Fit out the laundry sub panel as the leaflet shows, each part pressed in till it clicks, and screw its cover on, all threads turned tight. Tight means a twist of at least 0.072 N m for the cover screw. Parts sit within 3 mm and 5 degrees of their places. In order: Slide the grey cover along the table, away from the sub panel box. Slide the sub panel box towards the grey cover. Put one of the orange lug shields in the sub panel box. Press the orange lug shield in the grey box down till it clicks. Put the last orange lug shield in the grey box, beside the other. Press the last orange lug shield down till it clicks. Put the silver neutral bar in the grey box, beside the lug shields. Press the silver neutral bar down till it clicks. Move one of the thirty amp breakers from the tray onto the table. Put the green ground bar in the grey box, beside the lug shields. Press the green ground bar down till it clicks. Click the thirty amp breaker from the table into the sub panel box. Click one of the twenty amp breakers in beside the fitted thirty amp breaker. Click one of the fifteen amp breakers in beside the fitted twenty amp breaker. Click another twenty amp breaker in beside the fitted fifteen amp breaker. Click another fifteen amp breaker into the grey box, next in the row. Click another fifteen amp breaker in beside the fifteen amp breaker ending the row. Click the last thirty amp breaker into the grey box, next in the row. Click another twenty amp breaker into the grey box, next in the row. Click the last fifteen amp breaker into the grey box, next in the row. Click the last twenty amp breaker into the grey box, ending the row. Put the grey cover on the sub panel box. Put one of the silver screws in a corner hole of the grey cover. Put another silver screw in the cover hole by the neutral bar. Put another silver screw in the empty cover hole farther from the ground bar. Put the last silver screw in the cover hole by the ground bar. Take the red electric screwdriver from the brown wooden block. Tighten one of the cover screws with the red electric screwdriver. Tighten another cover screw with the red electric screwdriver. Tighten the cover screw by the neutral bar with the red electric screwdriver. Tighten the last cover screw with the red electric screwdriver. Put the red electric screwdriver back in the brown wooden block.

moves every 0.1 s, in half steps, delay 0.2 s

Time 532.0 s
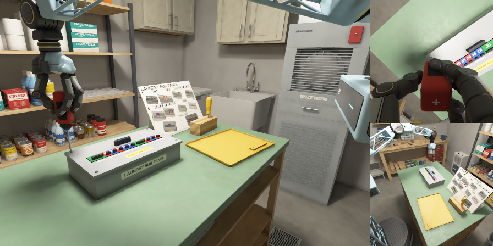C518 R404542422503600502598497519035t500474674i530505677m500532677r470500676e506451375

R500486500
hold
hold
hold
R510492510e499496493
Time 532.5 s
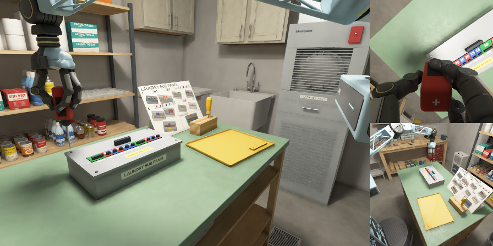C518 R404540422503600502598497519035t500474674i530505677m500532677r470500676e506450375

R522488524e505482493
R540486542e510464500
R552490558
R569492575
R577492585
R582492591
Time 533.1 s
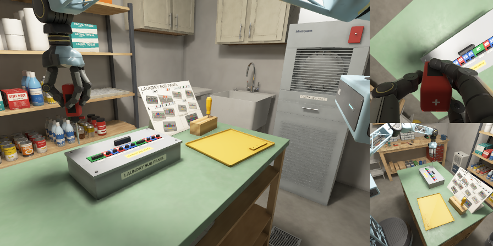C518 R414538433503600502598497519035t500474674i530505677m500532677r470500676e510441375

R583492592
R584494591
R583492590
R582492591
R583494592
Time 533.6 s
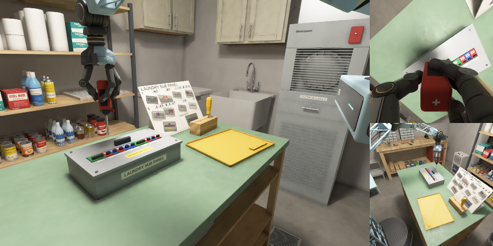C518 R433537454502600502598497519035t500474674i530505677m500532677r470500676e516429383

R582494591e517480537
R580494589
R569494575
R558494561
R538496541
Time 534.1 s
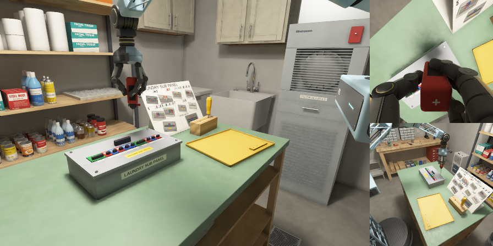C518 R453536476503600502598497519035t500474674i530505677m500532677r470500676e521424393

R523496525
R510498512
R504496505502500499500
hold
hold
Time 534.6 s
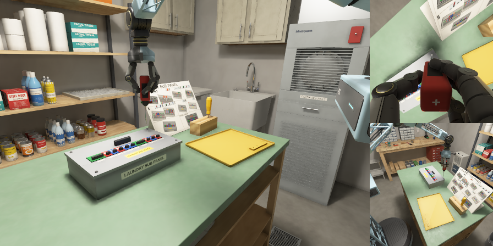C518 R461535485503600502598497519035t500474674i530505677m500532677r470500676e522423397

R500498500
R503504503
R502512506
R502520506
R501520504
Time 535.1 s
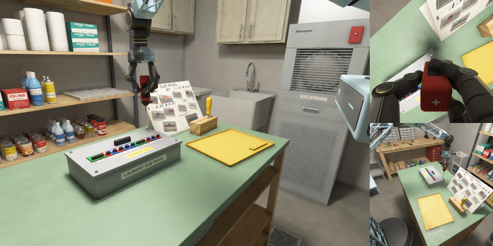C518 R461536485503600502598496519035t500474674i530505677m500532677r470500676e522424397

R501516502498500501500r500502501
R501510502
R501510502
R500510500
R499512498
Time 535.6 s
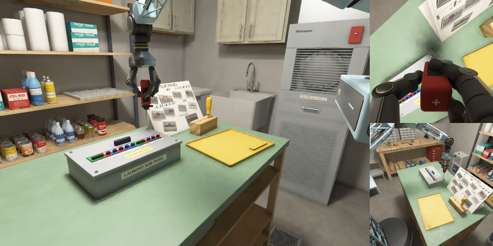C518 R461541486503600502598497519035t500474674i530505677m500532677r470501677e521426399

R500512500
R502516499
hold
hold
hold
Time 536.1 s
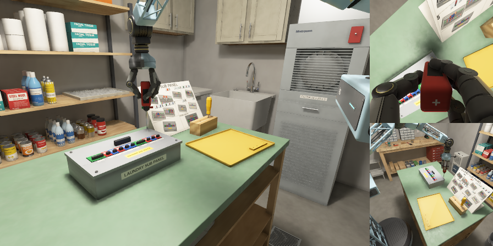C518 R461542486503600502598497519035t500474674i530505677m500532677r470501677e521426399

R500514500
hold
hold
hold
hold
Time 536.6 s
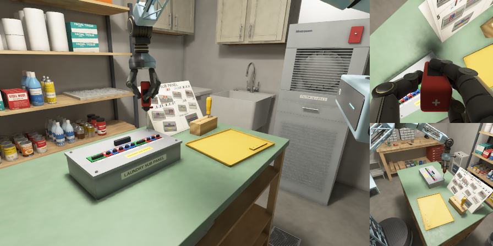C518 R461542486503600502598497519035t500474674i530505677m500532677r470501677e521426399

hold
hold
hold
hold
hold
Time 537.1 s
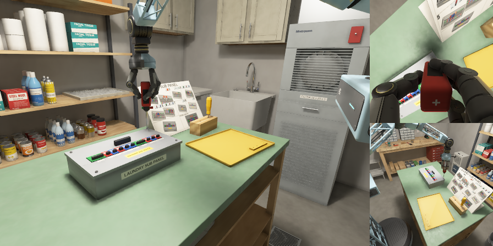C518 R461542486503600502598497519035t500474674i530505677m500532677r470501677e521427399

hold
R500512500
hold
R502512499
R502512499
